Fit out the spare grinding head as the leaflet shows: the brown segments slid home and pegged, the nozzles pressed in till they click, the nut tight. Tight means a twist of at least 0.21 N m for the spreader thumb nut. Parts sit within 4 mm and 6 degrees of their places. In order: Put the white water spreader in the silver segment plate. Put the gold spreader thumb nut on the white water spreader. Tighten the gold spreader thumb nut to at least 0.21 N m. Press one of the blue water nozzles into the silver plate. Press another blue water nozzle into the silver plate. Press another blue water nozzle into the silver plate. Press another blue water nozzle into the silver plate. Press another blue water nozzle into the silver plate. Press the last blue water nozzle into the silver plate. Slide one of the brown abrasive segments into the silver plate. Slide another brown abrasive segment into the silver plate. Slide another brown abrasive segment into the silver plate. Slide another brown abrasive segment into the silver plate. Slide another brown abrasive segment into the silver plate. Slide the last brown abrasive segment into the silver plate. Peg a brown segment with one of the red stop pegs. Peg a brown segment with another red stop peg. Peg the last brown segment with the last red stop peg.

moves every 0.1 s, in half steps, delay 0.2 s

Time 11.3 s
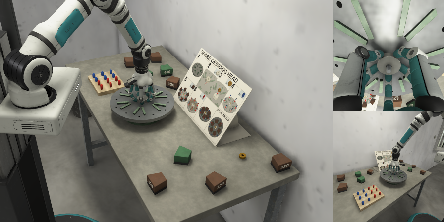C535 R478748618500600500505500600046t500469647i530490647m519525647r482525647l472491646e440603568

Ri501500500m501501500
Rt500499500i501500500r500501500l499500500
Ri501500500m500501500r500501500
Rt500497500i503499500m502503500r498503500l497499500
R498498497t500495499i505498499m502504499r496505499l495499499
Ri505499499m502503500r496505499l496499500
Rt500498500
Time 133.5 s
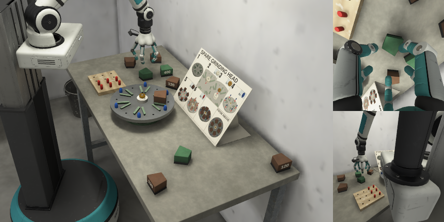C535 R483737696499600500599501512080t500452647i545485647m528539647r472539646l455485646e433595658

R593534454499470498500
R584532458499474498500
R573530464500476497500
R560526470500482497500
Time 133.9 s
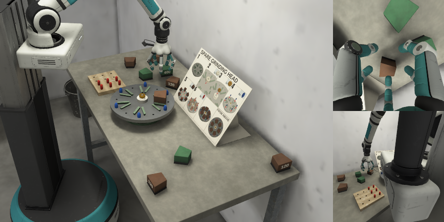C535 R502745688499600500595501532080t500452647i545485647m528539647r472539646l455485646e443603654

R547524476500486497500
R530520483502490499500
R519516489500494500500
R508508494
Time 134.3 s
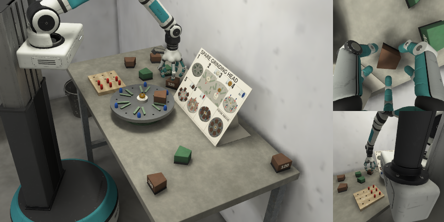C535 R514751682500600500590500544080t500452647i545485647m528539647r472539646l455485646e450613651

hold
hold
hold
hold
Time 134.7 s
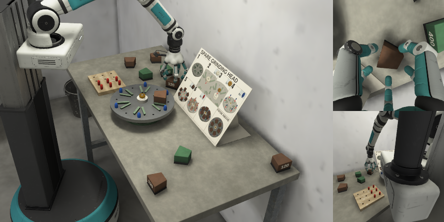C535 R516753681499600500589501546080t500452647i545485647m528539647r472539646l455485646e452617650

R500518500
R500538500
R497542500
R499528498502502499500
R496514498
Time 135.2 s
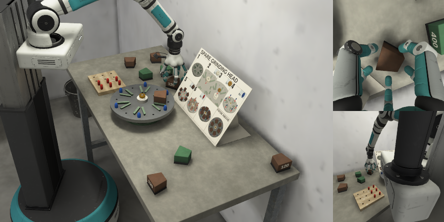C535 R516758681499600500589501546080t500452647i545485647m528539647r472539646l455485646e453622651

hold
hold
hold
Rt500502500i498501500m499499500r501499500l501501500
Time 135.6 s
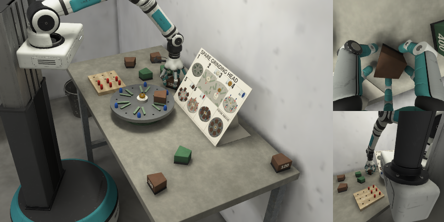C535 R516761681500600500589500545080t500452647i545485647m528539647r472539646l455485646e454623651

Rt500505500i495502500m497496500r503496500l504502500
Rt500508500i492503500m495493500r505493500l508503500
Rt500510500i490503500m493491500r506491500l510503500
Rt500511500i489503500m493490500r507491500l511503500
Ri496501500m495493500
Rt500504498i495502497m496494497r503496498l505502498
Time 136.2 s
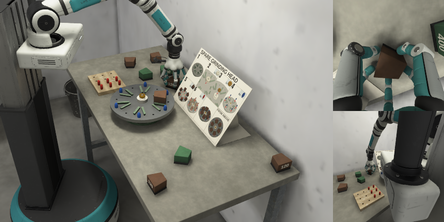C535 R516761681500600500589500545063t500461647i537488647m523532647r477531646l462488646e454623651

R499498498t500509495i488504494m491487493r507490494l512505494
R499494498t500513494i483506492m487482490r510486492l517507492
R499474498i484505493l516507493
R498448497m488483492l514508494
